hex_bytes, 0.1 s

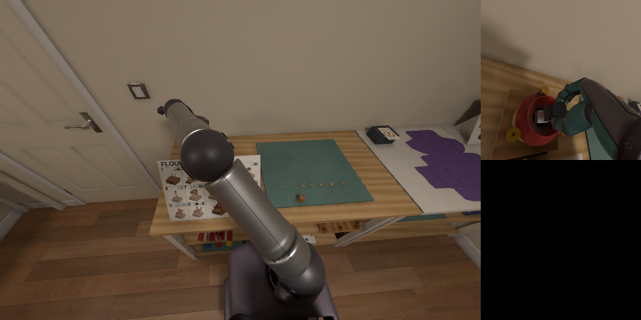R -201 524 609, 0 100 -1, 35 1 94, 27, tips 15 25 124, 24 67 125, 6 68 125, -11 43 56, -22 42 51. Base. Camera 758, 0 76 65, 100 0 0

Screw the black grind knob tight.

8048047FD7FF801886DDA8018187F87FC7E87FB8017ED7F7800800800800800800800800800
